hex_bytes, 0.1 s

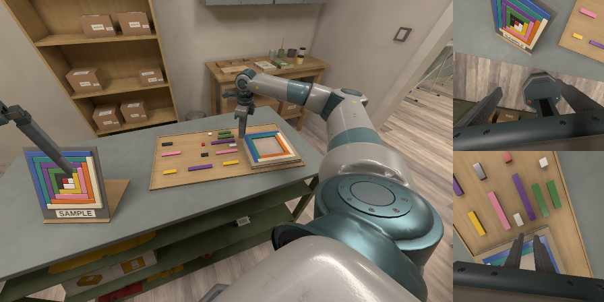R 77 509 648, 0 100 -1, 35 0 94, 22. L -376 257 176, 0 100 0, 77 0 64, 128. Base. Head -40 44. Camera 1440, 0 70 72, 100 0 0

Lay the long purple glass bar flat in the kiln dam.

8BD7EE8037FC7F571ED2F800800800800800800000800800800800800
